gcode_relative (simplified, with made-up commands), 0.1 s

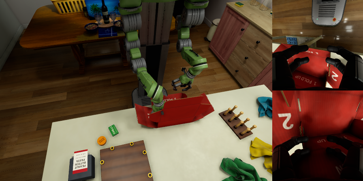R 556 -54 83, 14 27 -95, -9 96 26, 43, tips 18 -29 130, 18 30 130, -18 30 131, -18 -30 130. L 351 103 97, -7 -31 -95, -5 95 -31, 44, tips 18 30 130, 18 -30 130, -18 -30 130, -18 30 130. Base. Camera 968 -259 929, -61 5 -79, 12 99 -3

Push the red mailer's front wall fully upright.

T1 G91 G1 X0.0 Y0.0 Z0.0 A0.0 B0.0 C0.0 S51.9
T2 G91 G1 X5.6 Y0.1 Z-2.6 A-0.1 B-0.5 C0.0 S44.5
